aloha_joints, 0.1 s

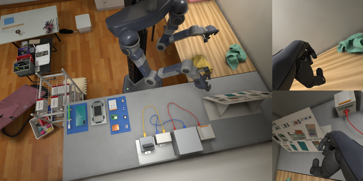R joints -18 42 -11 95 9 -86 102, 565 86 255, 26 86 -43, 73 -47 -50, 17, tips 17 25 106, 17 69 108, 6 44 74, -10 40 66, -22 39 60. L joints 51 -8 -18 138 -39 -72 29, 292 479 188, 16 48 -86, -26 -82 -50, 17, tips 17 -25 106, 17 -69 108, 6 -44 74, -10 -40 66, -21 -39 59. Torso joints 576. Base. Camera 626 -586 1157, -33 25 -91, 63 78 -1
[0.883, -0.143, -0.317, 2.409, -0.685, -1.255, 0.513, 0.18, 0.017, -0.025, 0.106, 0.017, -0.069, 0.108, 0.006, -0.044, 0.074, -0.010, -0.040, 0.066, -0.021, -0.039, 0.059, -0.322, 0.738, -0.190, 1.657, 0.156, -1.508, 1.777, 0.17, 0.017, 0.025, 0.106, 0.017, 0.069, 0.108, 0.006, 0.044, 0.074, -0.010, 0.040, 0.066, -0.022, 0.039, 0.060, 0.576, 0.000, 0.000, 0.000]

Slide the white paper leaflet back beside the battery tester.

[0.883, -0.143, -0.318, 2.409, -0.686, -1.255, 0.513, 0.17, 0.017, -0.024, 0.106, 0.017, -0.070, 0.108, 0.006, -0.044, 0.074, -0.010, -0.040, 0.067, -0.021, -0.039, 0.059, -0.264, 0.727, -0.160, 1.575, 0.211, -1.423, 1.683, 0.17, 0.017, 0.024, 0.106, 0.017, 0.069, 0.108, 0.006, 0.044, 0.075, -0.010, 0.040, 0.066, -0.021, 0.039, 0.060, 0.576, 0.000, 0.000, 0.000]
